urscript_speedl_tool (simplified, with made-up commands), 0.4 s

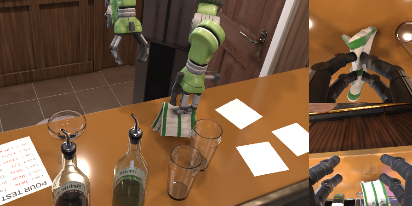R -11 697 1091, 15 91 -39, 93 0 36, 66, tips 18 -41 147, 18 41 147, -18 41 147, -18 -41 147. L 157 704 848, -13 99 -3, 28 1 -96, 0, tips 18 4 146, 18 -12 146, -18 -10 146, -18 6 146. Camera 1894, 7 63 77, 99 -11 0

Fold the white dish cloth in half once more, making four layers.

right: speedl(in_tool([0.001, 0.001, -0.001, 0.00, 0.00, 0.00]), a=5)
right: rq_move(123)
right: set_thumb([0.000, 0.000, 0.000])
right: set_index([0.000, 0.000, 0.000])
right: set_middle([0.000, 0.000, 0.000])
right: set_ring([0.000, 0.000, 0.000])
left: speedl(in_tool([0.001, 0.003, -0.004, 0.00, 0.00, 0.00]), a=5)
left: rq_move(255)
left: set_thumb([0.000, 0.000, 0.000])
left: set_index([0.000, 0.000, 0.000])
left: set_middle([0.000, 0.000, 0.000])
left: set_ring([0.000, 0.000, 0.000])
